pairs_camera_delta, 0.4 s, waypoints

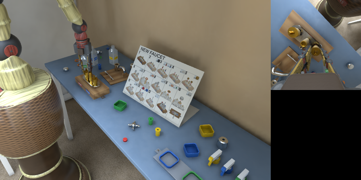R -304 -124 1371, 0 81 59, -99 -8 10, 32. Base. Camera 809, 0 -81 -59

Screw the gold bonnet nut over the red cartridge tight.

position x=+0 y=-1 z=-1 rotation rx=-0.1 ry=+19.7 rz=+14.3 grip=+15 | base forward=+0 left=+0 turn_left=+0.0
